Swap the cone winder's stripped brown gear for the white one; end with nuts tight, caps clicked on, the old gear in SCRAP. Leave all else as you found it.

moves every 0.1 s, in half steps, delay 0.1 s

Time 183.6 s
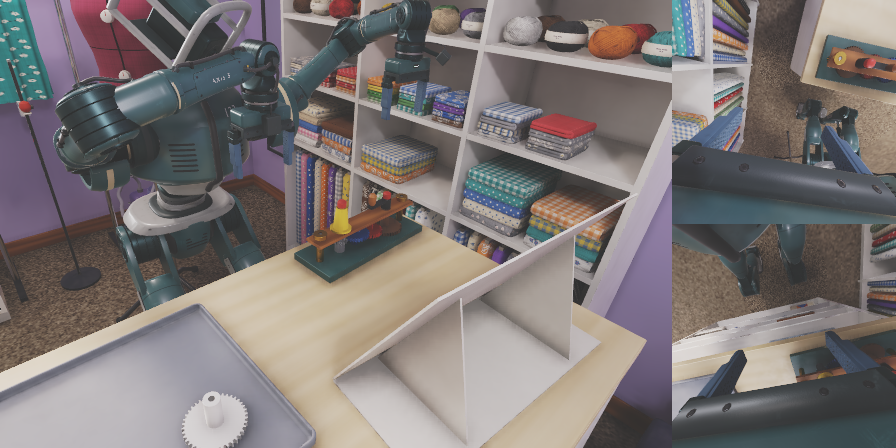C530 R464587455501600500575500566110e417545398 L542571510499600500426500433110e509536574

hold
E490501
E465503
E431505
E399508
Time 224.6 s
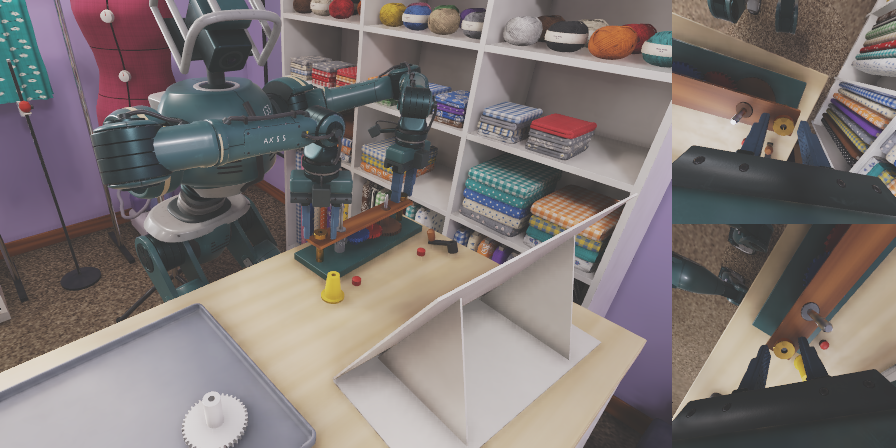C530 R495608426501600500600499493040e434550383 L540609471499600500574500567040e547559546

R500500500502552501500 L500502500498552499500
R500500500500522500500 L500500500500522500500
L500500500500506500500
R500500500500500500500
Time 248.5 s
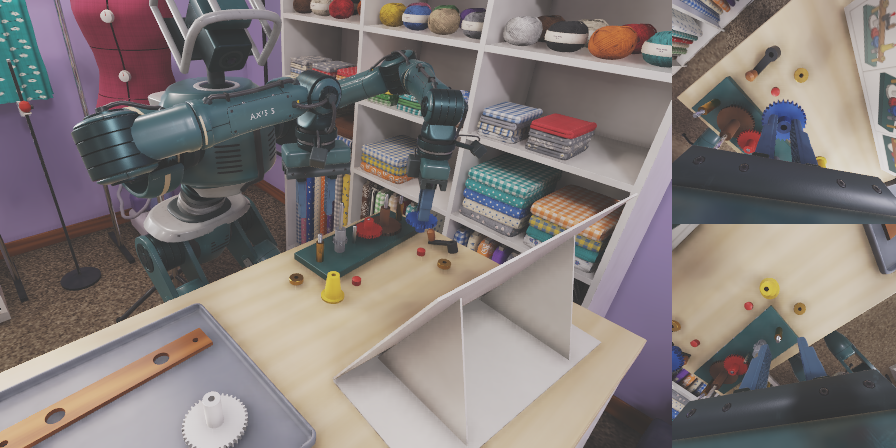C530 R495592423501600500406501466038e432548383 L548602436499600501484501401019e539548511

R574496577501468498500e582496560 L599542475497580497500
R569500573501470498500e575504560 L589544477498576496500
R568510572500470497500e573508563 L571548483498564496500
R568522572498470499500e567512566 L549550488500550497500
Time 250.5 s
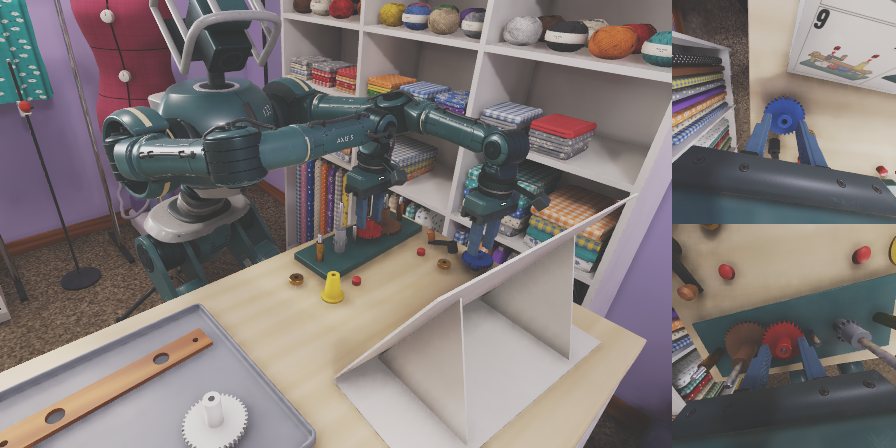C530 R521615451501600499428500431038e463559404 L575615431500600500417500444035e536565494

R500502500500500500500 L508464569
L513478588e541466604
L513488591e534474601
L508496574
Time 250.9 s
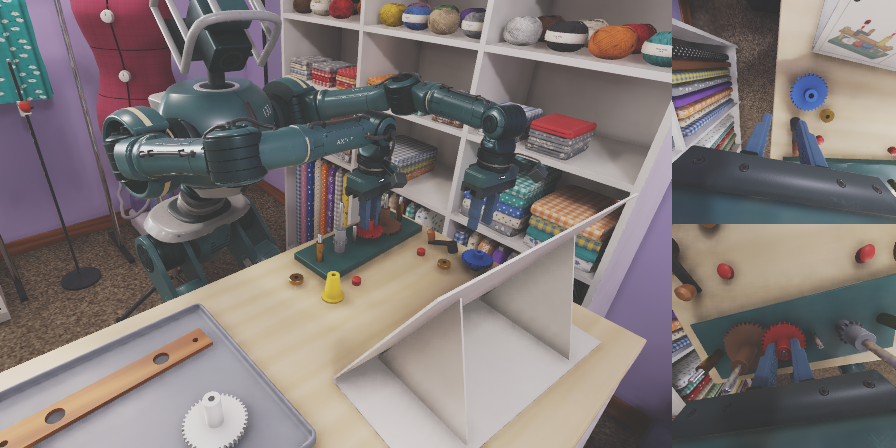C530 R521616451501600500428501431019e463559404 L577609445500600500417500444035e542558510

L506500552
R500490500 L504502527502502501500
R500474500
R500452500
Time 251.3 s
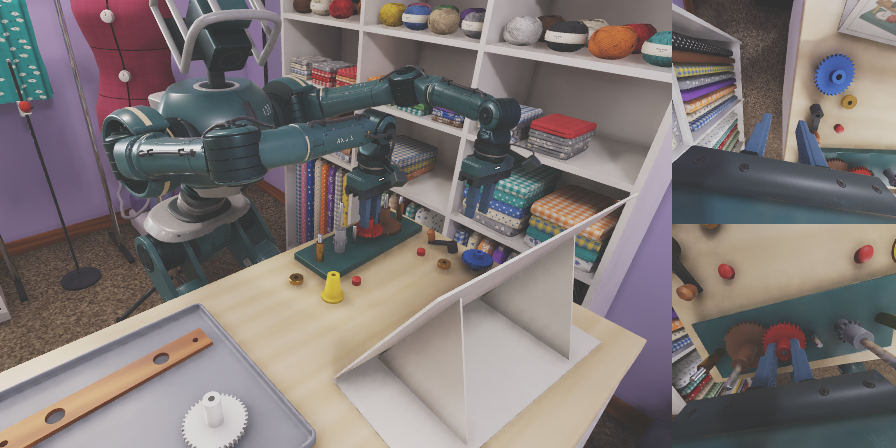C530 R521614451501600500428501431019e463559404 L579608454500600500417500445035e545556522

R500438500
R500440497
R502452491500502500500
R505474465500506500500
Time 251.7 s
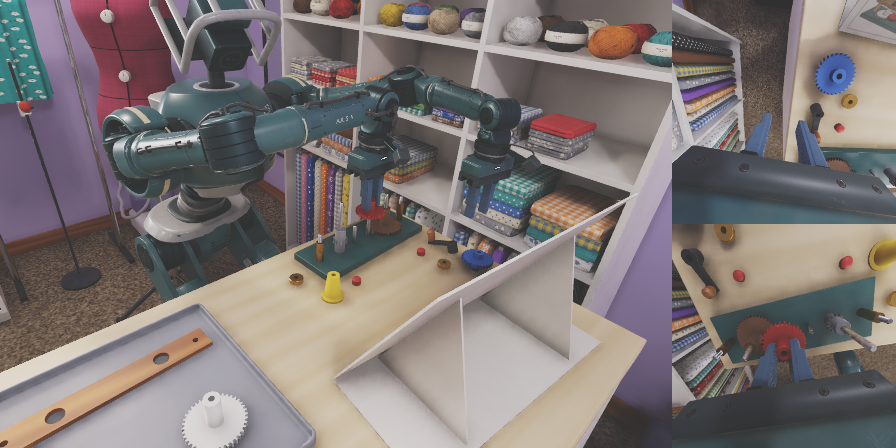C530 R521603451501600500428501431019e462554405 L579608454500600501417500445035e545556522

R512492435500510500500e481494479
R517508410500514500500
R519518402500516500500
R517530398500516500500
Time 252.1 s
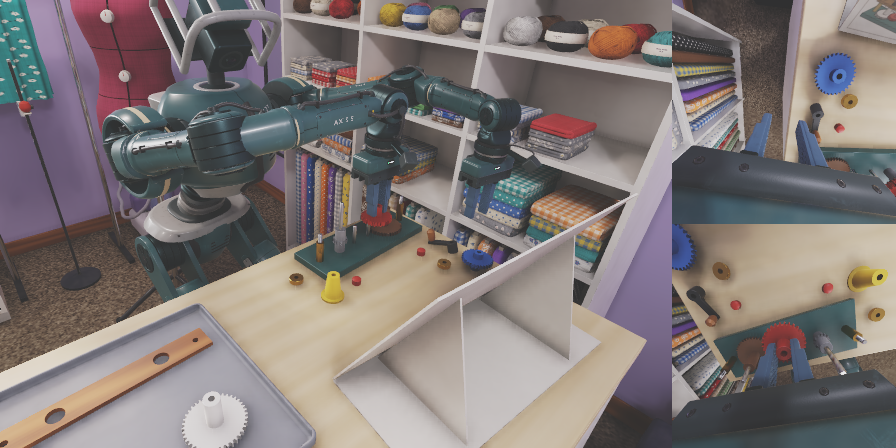C530 R524602437501600500423501437019e459553401 L579608454500600501417500445035e545556522

R517534398500516500500
R518542403498516499500
R518548406498516499500e494526482
R513554428500514500500e497524487
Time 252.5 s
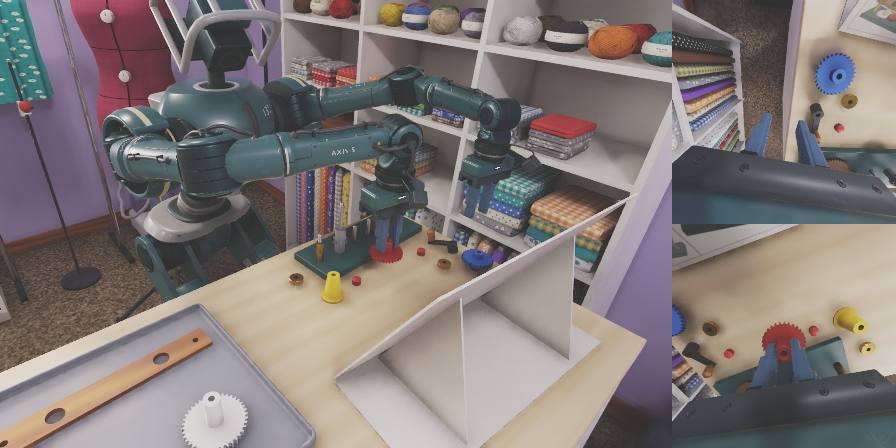C530 R527610416501600500416501446019e455559395 L579608454500600501417500445035e545556522

R507552457500510500500
R504542483
R502530494
R500514500
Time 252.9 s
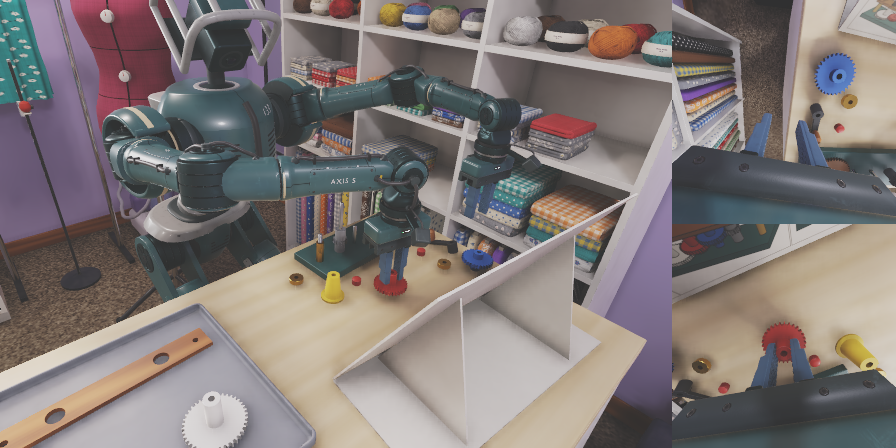C530 R529619408501600500413501451019e455564393 L579608454500600501417500445035e545556522

R499506502
hold
hold
R500502500500500500519
hold
